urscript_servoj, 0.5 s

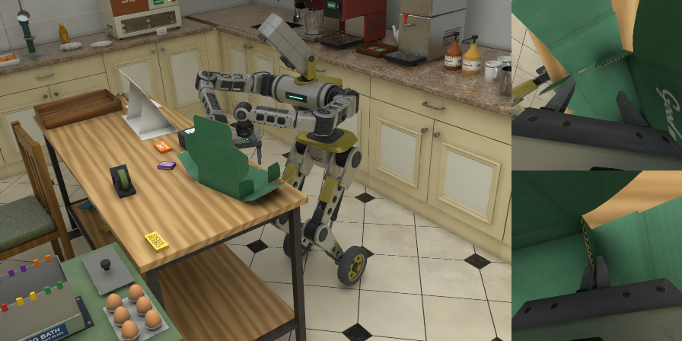R joints 107 30 -117 97 -97 62 -109, 531 -126 829, 36 0 -93, -2 -100 -1, 2. L joints 95 20 -82 76 -88 101 -73, 507 80 919, 0 0 -100, 78 -63 0, 76. Torso joints 291. Base. Camera 1684 1322 1781, -62 -63 -46, -68 73 -8
servoj([1.8716, 0.5207, -2.0444, 1.6867, -1.6964, 1.0795, -1.9099]) # right
rq_move(249) # right
servoj([1.6627, 0.3455, -1.4332, 1.3202, -1.5284, 1.7571, -1.2664]) # left
rq_move(79) # left
set_torso([0.291])
set_base([0.000, 0.000, 0.0000])

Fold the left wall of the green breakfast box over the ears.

servoj([1.8526, 0.5181, -2.0502, 1.6729, -1.6924, 1.0672, -1.9250]) # right
rq_move(248) # right
servoj([1.6451, 0.4473, -1.4395, 1.3653, -1.5399, 1.7436, -0.9761]) # left
set_base([0.000, 0.000, 0.0002])
